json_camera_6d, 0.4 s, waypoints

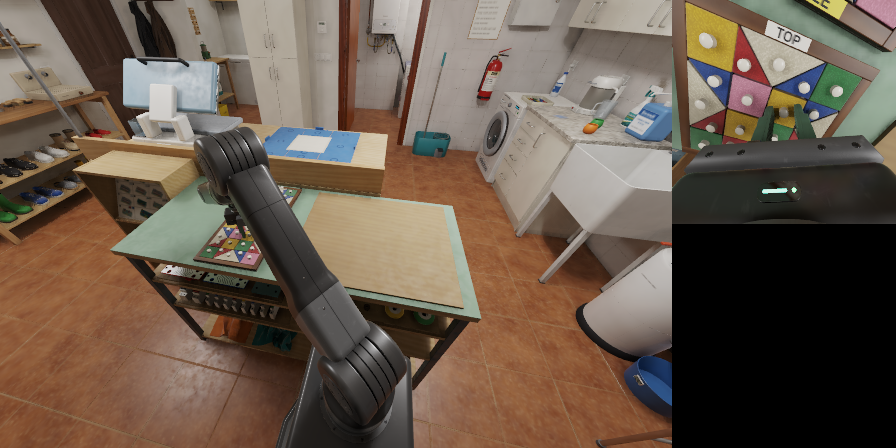R -336 37 912, 0 74 67, 97 -16 18, 28. Base. Head 11 42. Camera 666, 0 -74 -67
{"arm": {"position": [-0.336, 0.037, 0.912], "rotation": [-0.246, -0.649, 0.720, 0.969, -0.164, 0.183], "gripper": 0.028}, "base": [0.000, 0.000, 0.000], "head": [0.197, 0.732]}

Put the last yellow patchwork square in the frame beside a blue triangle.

{"arm": {"position": [-0.358, -0.069, 0.817], "rotation": [-0.246, -0.649, 0.719, 0.969, -0.165, 0.183], "gripper": 0.028}, "base": [0.000, 0.000, 0.000], "head": [0.197, 0.732]}
